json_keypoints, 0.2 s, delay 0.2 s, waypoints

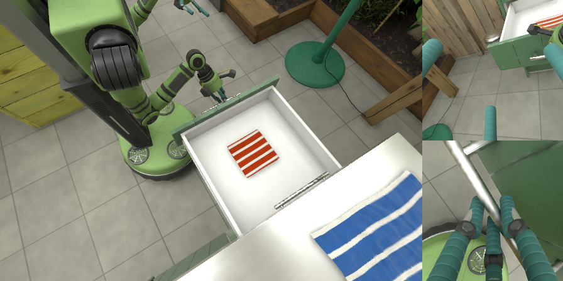R 381 -179 30, 38 -44 -81, 16 -83 53, 19. L 393 106 270, 42 -90 -7, -90 -42 6, 102. Camera 176 -603 783, 11 34 -93, 94 -34 -1
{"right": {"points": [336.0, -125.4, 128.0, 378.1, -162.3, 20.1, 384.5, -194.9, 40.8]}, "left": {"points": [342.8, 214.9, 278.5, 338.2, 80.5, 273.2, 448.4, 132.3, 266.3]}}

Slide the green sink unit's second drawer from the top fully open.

{"right": {"points": [333.2, -119.1, 127.9, 380.4, -160.7, 25.2, 383.7, -177.8, 35.7]}, "left": {"points": [343.0, 215.1, 278.6, 338.4, 80.6, 273.2, 448.7, 132.5, 266.3]}}
